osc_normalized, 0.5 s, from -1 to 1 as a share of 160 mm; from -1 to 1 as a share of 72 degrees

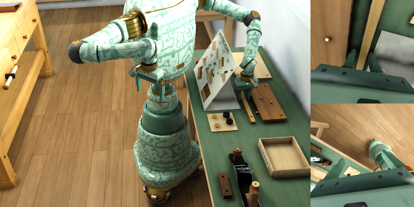R 329 -380 298, -1 0 -100, -99 -15 1, 110. L 433 195 21, -1 0 -100, -65 -76 0, 37. Base. Camera 1265 -1197 1157, -60 54 -59, 69 72 -4

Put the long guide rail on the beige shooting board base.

[0.000, 0.000, 0.000, 0.000, 0.000, 0.000, -1.00, -0.003, 0.002, -0.025, -0.001, -0.006, 0.000, 1.00, 0.000, 0.000, 0.000]
